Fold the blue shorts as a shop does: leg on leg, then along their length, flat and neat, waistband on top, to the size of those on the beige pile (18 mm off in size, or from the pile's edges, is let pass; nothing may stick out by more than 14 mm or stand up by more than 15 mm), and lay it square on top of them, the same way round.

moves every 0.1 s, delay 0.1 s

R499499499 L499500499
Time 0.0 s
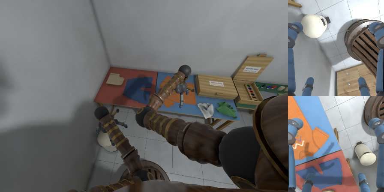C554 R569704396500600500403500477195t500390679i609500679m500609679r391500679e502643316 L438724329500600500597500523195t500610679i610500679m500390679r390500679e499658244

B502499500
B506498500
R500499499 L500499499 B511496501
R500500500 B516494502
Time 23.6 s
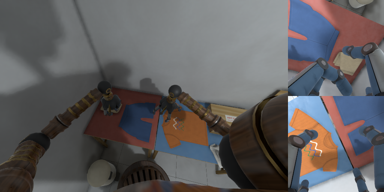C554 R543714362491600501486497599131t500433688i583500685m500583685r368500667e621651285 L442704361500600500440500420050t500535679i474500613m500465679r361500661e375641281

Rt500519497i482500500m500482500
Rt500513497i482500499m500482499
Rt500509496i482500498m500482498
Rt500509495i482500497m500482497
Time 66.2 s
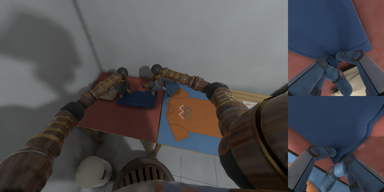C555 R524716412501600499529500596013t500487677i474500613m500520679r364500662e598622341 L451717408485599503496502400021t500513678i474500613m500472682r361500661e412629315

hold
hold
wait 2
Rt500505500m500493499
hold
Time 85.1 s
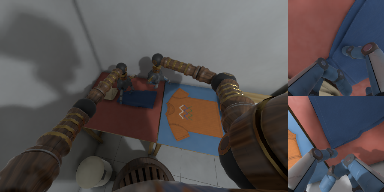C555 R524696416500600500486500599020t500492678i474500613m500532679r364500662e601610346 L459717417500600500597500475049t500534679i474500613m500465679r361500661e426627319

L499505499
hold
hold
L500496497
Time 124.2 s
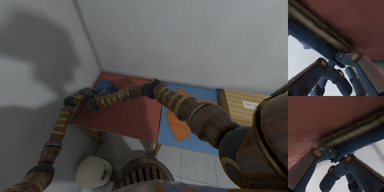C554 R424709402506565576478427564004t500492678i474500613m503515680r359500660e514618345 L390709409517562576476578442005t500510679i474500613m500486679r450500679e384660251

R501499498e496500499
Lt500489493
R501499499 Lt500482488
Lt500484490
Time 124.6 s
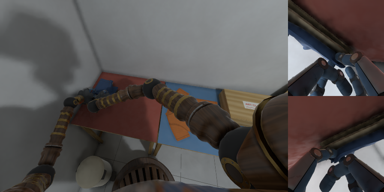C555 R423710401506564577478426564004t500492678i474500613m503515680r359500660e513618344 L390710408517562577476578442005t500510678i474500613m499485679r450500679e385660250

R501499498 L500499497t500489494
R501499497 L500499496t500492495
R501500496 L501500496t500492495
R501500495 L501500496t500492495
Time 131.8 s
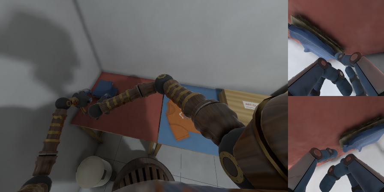C554 R435699377503574568480434573018t500492677i474500613m500530679r359500660e530616352 L388702391514574566473567431020t500510679i474500613m500470679r450500679e384661240

R515490492497500500500 L502493499496497500500
R513494493498501499500e507497503 L503497501497494499500
R513496493498501499500e509497503 L503499501497493498500
R514495493497501500500e512499503 L502499501496491497500
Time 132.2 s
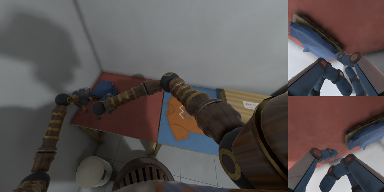C554 R441695374503577563481438576018t500492677i474500613m500530679r359500660e537615354 L388700391511578562477563426020t500510679i474500613m500470679r450500679e382660244

R516494492497501500500e515500503 L503499502496490497500
R518494491497500500500e516499503 L504499502496490497500
R519494491496500500500 L503498502496489497500
R519493490496501500500 L503498503496488497500
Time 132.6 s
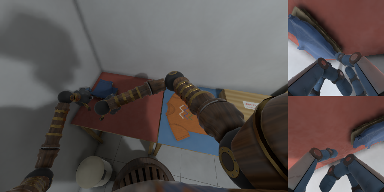C554 R448693370503580560481442579018t500492677i474500613m500530679r359500660e544615355 L389700392507581558491559420020t500510679i474500613m500470679r450500679e384660247

R520493489496501500500 L503498503495487497500
R521493489496501500500 L504498503495487497500
R522493489496501499500e519498502 L504498503495486497500
R522493488496500499500e519497502 L503498503494486496500
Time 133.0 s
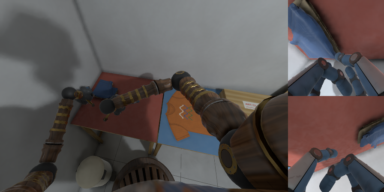C554 R456690366503583555482446583018t500492677i474500613m500530679r359500660e553615356 L390700393500585553510553416020t500510679i474500613m500470679r450500679e386660253

R523492488495500500500e521498501 L503498503494486496500
R523492489495501500500e522499500 L503498503494485496500
R524492488495501500500e522499499 L504498504495485496500
R524492488495501500500 L504498504495485496500
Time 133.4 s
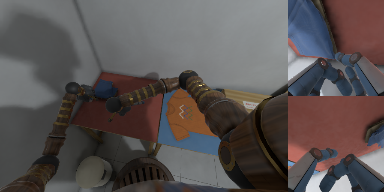C555 R466687360504587549482452586018t500492677i474500613m500530679r359500660e562614356 L390700394495589544532544416020t500510679i474500613m500470679r450500679e386658261

R524492488495501499500 L504499503494485496500
R524491488496501499500 L503499503494485496500
R524492487496501500500 L503498503494485496500e499488523
R524492487495501500500 L503498503494485496500
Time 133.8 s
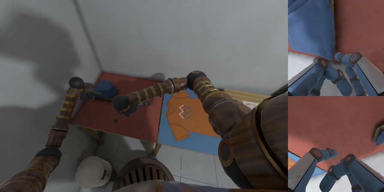C555 R476683355504590543483458589018t500492677i474500613m500530679r359500660e572614355 L391700396492593535554534423020t500510679i474500613m500470679r450500679e387655269

R524492488495500499500e523496497 L503498504494485496500
R524492488495500499500e522496497 L503498504494485496500
R523493488495501500500e522494497 L502498503494486496500
R522493489495501500500e520487500 L502499503495486496500
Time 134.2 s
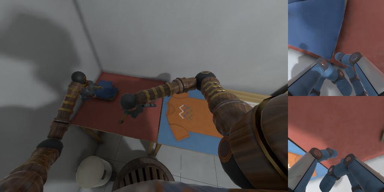C555 R487680349504593536483465592018t500492677i474500613m500530679r359500660e583613353 L392700397491597524572523435020t500510679i474500613m500470679r450500679e388651279

R521493489496501499500e518480504 L503499503495486496500
R521493488496501500500e518483501 L503499503495487496500
R520493489496500500500 L501498503495488497500
R519493490496500499500 L502498502495488497500
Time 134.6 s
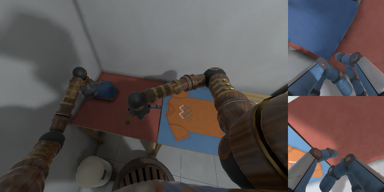C555 R496678344504595530485471594018t500492677i474500613m500530679r359500660e592607353 L393700399493599514586513450020t500510679i474500613m500470679r450500679e389647286

R518494490496501499500 L502498502496489497500
R517494491496501500500 L501499502496489497500
R516495491496500500500 L501499501496490497500
R514495492497500500500 L502498502497491497500
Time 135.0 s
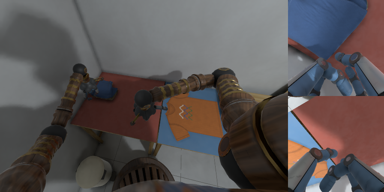C555 R504675340505597525485476596018t500492677i474500613m500530679r359500660e601606350 L394700400496600505594505466020t500510679i474500613m500470679r450500679e391643292

R512496493497500500500 L501499502497492498500
R510496494 L501499501498493498500
R506497496e505495499 L500499500499496499500
L500499499
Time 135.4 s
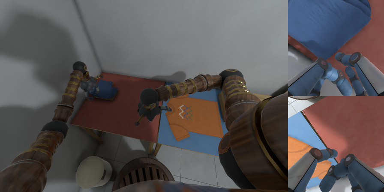C555 R509673337504598521485480597018t500492677i474500613m500530679r359500660e607605347 L394699401500600500598500478020t500510679i474500613m500470679r450500679e392640296

L500499499500500500500
R500500499
hold
hold
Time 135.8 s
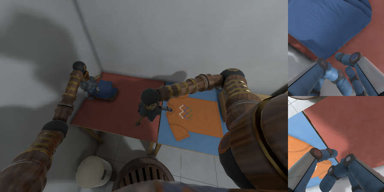C555 R510673336504598521485480597018t500492677i474500613m500530679r359500660e607604347 L394699401500600500598500479020t500510679i474500613m500470679r450500679e392640297

R500500499
hold
R499500499
hold
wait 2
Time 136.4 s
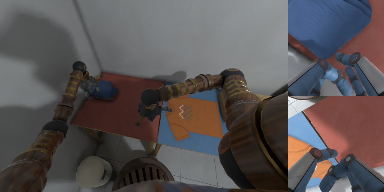C555 R510673336504598521485480597018t500492677i474500613m500530679r359500660e607604347 L394699401500600500598500479020t500510679i474500613m500470679r450500679e392640297

Lt500510500m500493500
hold
Lt500510500
Lt500510499
Lt500510498
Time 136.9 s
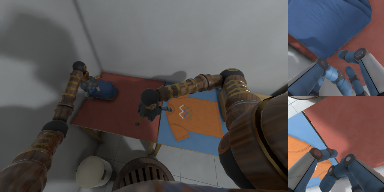C555 R510673336504598521485480597018t500492677i474500613m500530679r359500660e607604347 L394699401500600500598500479036t500520679i474500613m500464679r450500679e392640297

Lt500512500
Lt500511501
hold
hold
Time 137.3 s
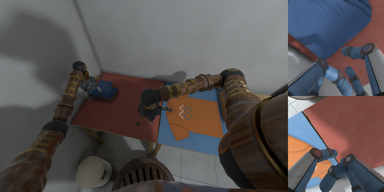C555 R510673336504598521485480597018t500492677i474500613m500530679r359500660e607604347 L394699401500600500598500479051t500534679i474500613m500463679r450500679e392640297

hold
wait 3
L499500499
hold
hold
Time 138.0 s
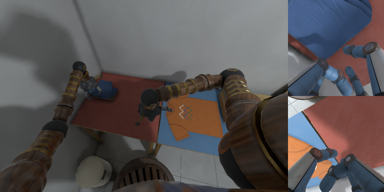C555 R510673336504598521485480597018t500492677i474500613m500530679r359500660e607604347 L394700401500600500598500479054t500537679i474500613m500463679r450500679e392640297

hold
L501502501
L501505504
L501507505
L501507505
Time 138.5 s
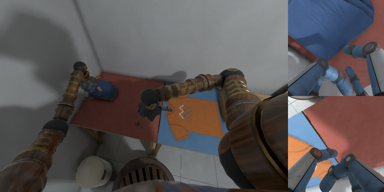C555 R510673336504598521485480597018t500492677i474500613m500530679r359500660e607604347 L394701402500600500598500479054t500537679i474500613m500463679r450500679e393640298

L501506504
L501506504
L501507502
L500508500
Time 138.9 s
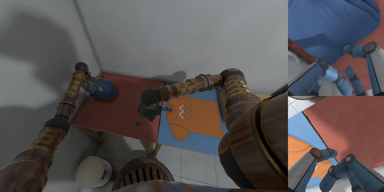C555 R510673336504598521485480597018t500492677i474500613m500530679r359500660e607604347 L395705405500600500598500479054t500537679i474500613m500463679r450500679e394638300

L500507499
L500506498
L500505498
L500505499
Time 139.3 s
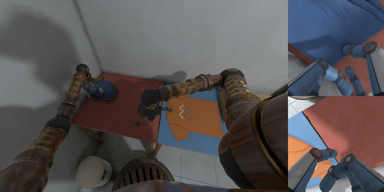C555 R510673336504598521485480597018t500492677i474500613m500530679r359500660e607604347 L395708405500600500598500479054t500537679i474500613m500463679r450500679e395639300

hold
hold
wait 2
L500503499
L500505499
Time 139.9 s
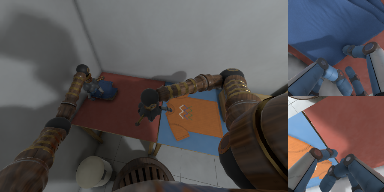C555 R510673337504598521485480597018t500492677i474500613m500530679r359500660e607604347 L394709405500600500598500479053t500536679i474500613m500464678r450500679e395639300

hold
hold
L501497499
L501491498e496496502
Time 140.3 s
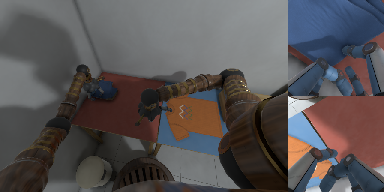C554 R510673337504598521485480597018t500492677i474500613m500530679r359500660e607604347 L394709405500600500598500479052t500536678i474500613m500464678r450500679e395639300

L503487498
L505484498
L509487496
L512492496
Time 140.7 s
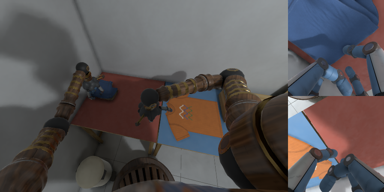C555 R510673336504598521485480597018t500492677i474500613m500530679r359500660e607604347 L396704404500600500598500479054t500537679i474500613m500463679r450500679e394638299

L514499496
L514504496
L510508497
L505510498
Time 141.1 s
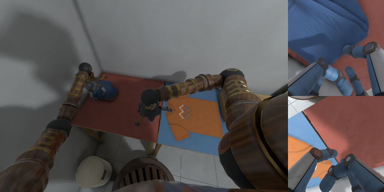C555 R510673336504598521485480597018t500492677i474500613m500530679r359500660e607604347 L402704403500600500598500479054t500537679i474500613m500463679r450500679e396640298

L502510498
L501509498
L500508499
L500507499
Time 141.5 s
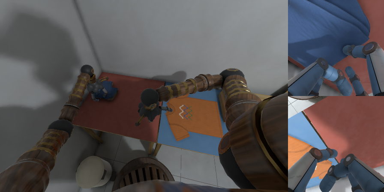C555 R510673336504598521485480597018t500492677i474500613m500530679r359500660e607604347 L403709403500600500598500479054t500537679i474500613m500463678r450500679e397642298

hold
hold
L500498499
L501491499
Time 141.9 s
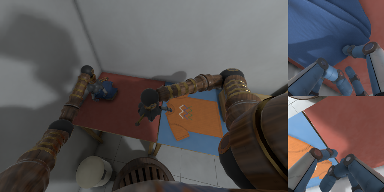C554 R509673337504598521485480597018t500492677i474500613m500530679r359500660e607604347 L403709403500600500598500479053t500536678i474500613m500464678r450500679e397642298

L504486498
L507484497
L513488496
L517493496e503499503
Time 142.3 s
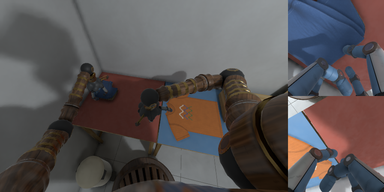C555 R510673336504598521485480597018t500492677i474500613m500530679r359500660e607604347 L405704402500600500598500479054t500537679i474500613m500463679r450500679e397642298

L520499496e504500502
L519503496
L515508496
L507510497
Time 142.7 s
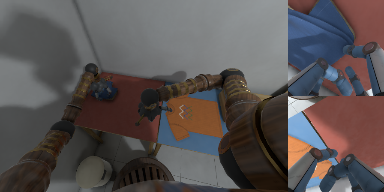C555 R510673336504598521485480597018t500492677i474500613m500530679r359500660e607604347 L413704401500600500598500479054t500537679i474500613m500463679r450500679e399643297

L502511498
L501510498
L500508499
L500506499
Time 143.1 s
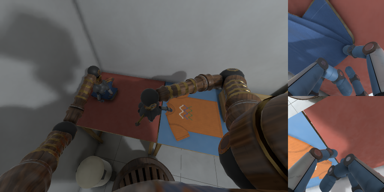C555 R510673336504598521485480597018t500492677i474500613m500530679r359500660e607604347 L415709400500600500598500479054t500537679i474500613m500463678r450500679e401645297

hold
hold
L500504499
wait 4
L500497499
